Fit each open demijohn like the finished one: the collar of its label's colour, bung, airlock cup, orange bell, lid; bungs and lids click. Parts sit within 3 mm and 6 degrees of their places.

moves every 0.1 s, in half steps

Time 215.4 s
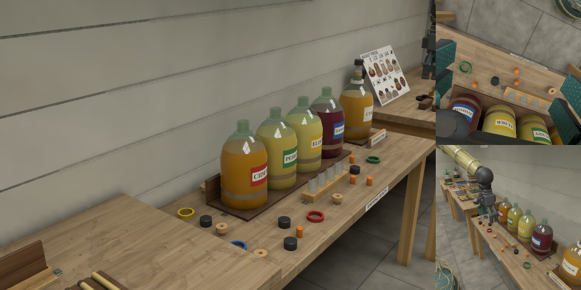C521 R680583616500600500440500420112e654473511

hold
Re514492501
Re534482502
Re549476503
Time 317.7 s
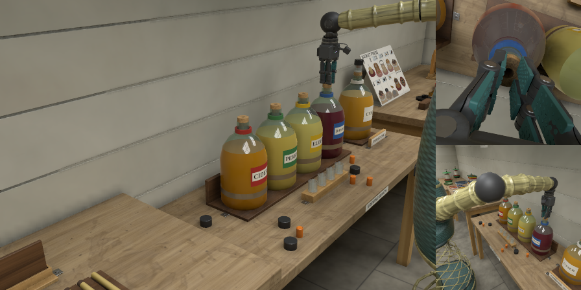C521 R610603699500600502432501427016e712530637

R500546503
hold
hold
R500520500
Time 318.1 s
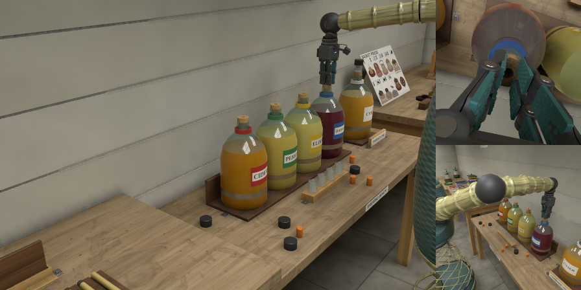C521 R610603699500600501432501427016e712531638

R501500498
R510478490
R518454481
R521440476e533494487
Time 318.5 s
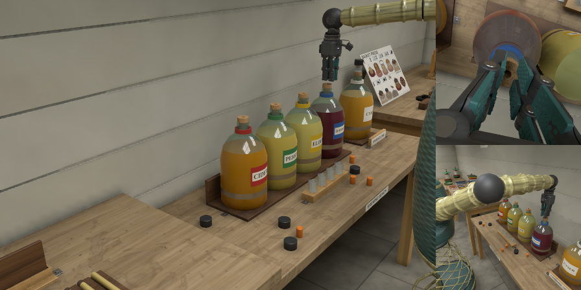C521 R613597697500600500432500427016e715530636

R519444479e526496490
R498460499
R479472517
R475488519
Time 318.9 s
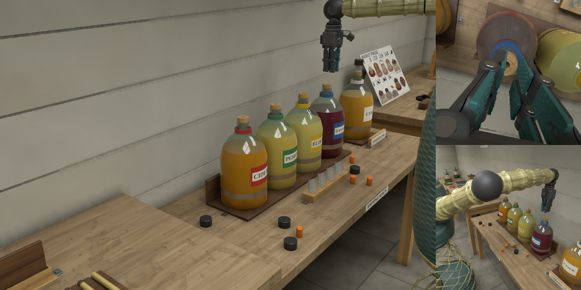C521 R612589698500600500432500427016e715527635

R482502514
R492504507
hold
hold
hold
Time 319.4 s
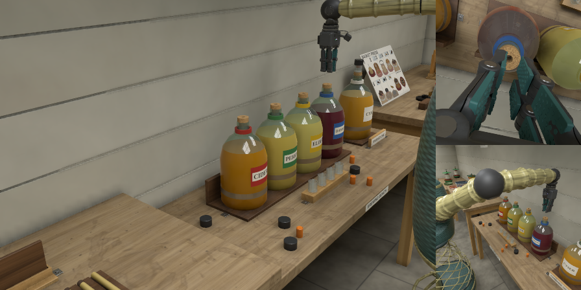C521 R610590700501600500432500427016e712526635

hold
hold
hold
R500500497
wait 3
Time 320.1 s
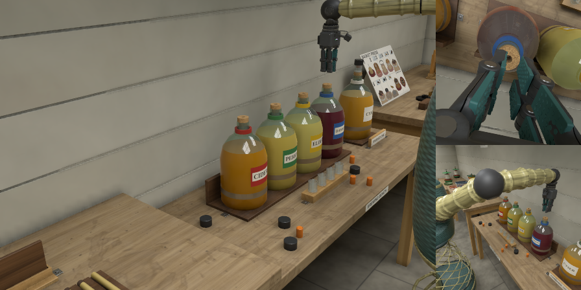C521 R610590699500600500432500427016e712526635

B496500495
B486500481
R505496497 B474501464
B466502450
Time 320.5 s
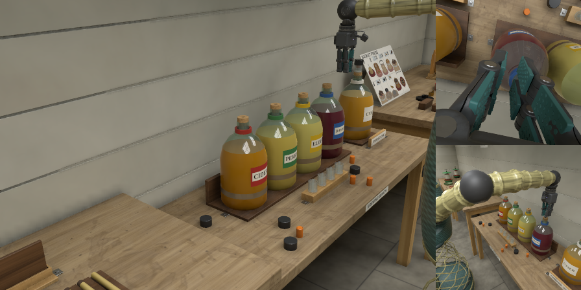C521 R634591698501600500426501432016e725526628

R509494495 B463502447
B467501456
B476501469
R487498497
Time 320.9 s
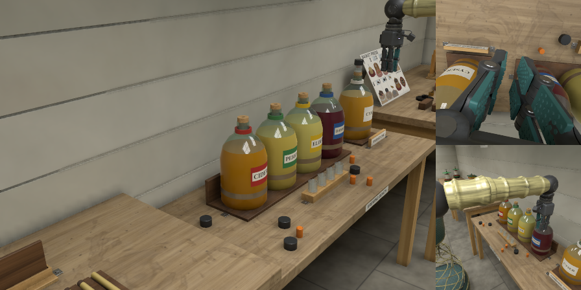C521 R673590691500600500419499442016e757526608

R484496495
hold
hold
R496492489
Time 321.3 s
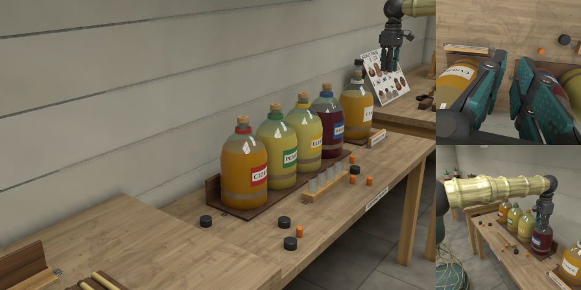C521 R670590690500600500419500441016e756525607

hold
hold
hold
hold
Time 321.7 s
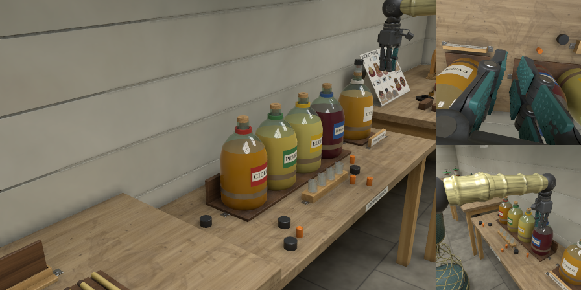C521 R669589689501600500419501441016e757526608

hold
R491496493
R467482471
R444490448501496498500
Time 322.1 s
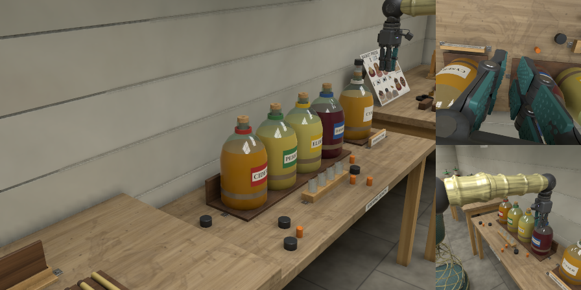C521 R667589688500600499419500441016e756524607

R426508432501494498531e483490502
R420528427500494500500e484498508
R422546431500494500500e481502511
R428558436e479504514
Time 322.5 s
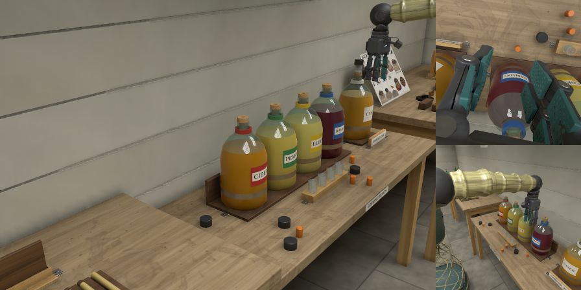C521 R650596672501600500422501437047e750520608

R434566441499494502500e475508516
R442572447e472508516
R449580452498494503500e465508518
R446580452499494502500e461506520
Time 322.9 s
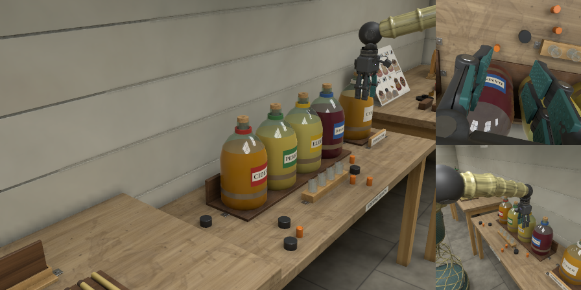C521 R637612661501600500425500434047e743521611

R442580447500494503500e453506521
R442580447500494503500e450508522
R447584451499494502500e446512524
R452588457499494502500e442514523
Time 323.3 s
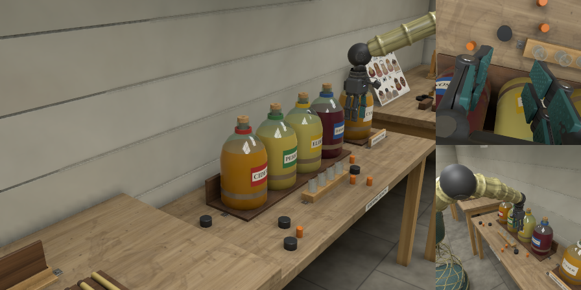C521 R625630650501600499428500431047e731522616

R452592457499494502500e439518523
R452590457502494501500e437522525
R455588460502494501500
R463584466
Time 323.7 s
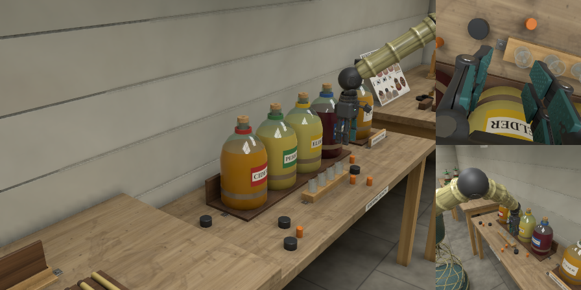C521 R615650641501600500431500428047e716526621

R471572475499496502500e451524517
R481552482e466522514
R490534490e481516508
R495516496
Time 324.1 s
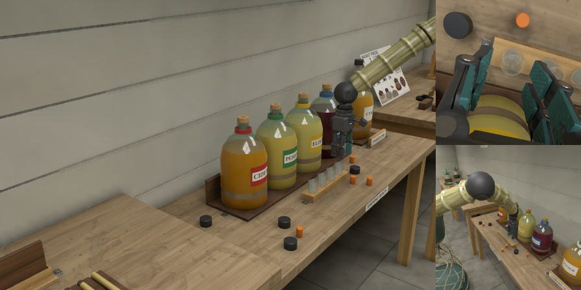C521 R612660637500600499432500427047e707530624

R498504499
hold
hold
R498520499
R497540500
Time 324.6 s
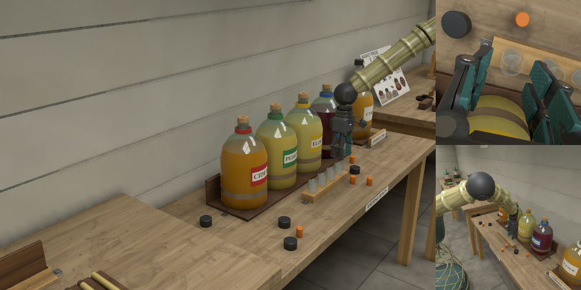C521 R611662637500600499432499427047e706531624

R497546500e481522511
R500540500e487520510
R501534498e488516509
R500530497e489514507
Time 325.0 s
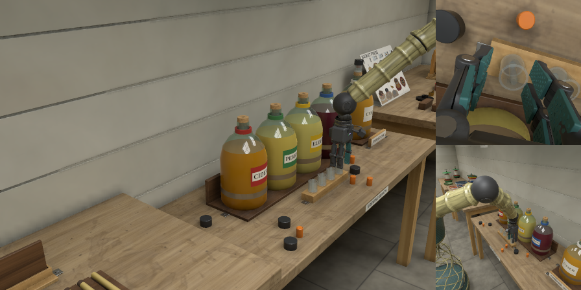C521 R611671637500600499432499427047e702535627

R498516499
R500504500
hold
R498500499502500501480
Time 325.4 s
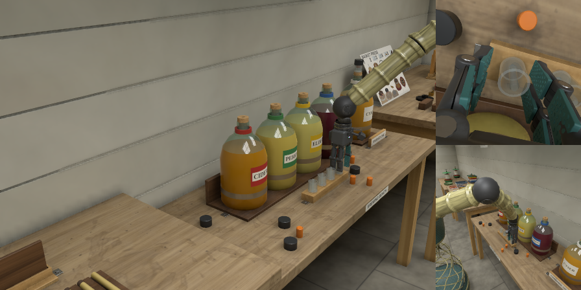C521 R611673637500600499432499427047e701536627

R498500499
hold
hold
hold
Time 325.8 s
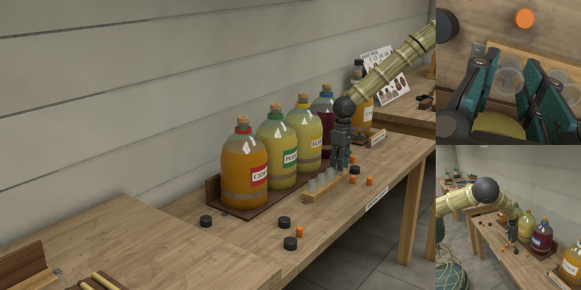C521 R611673637499600499432499427031e701536627

R503500502501500498495
hold
hold
R503482502
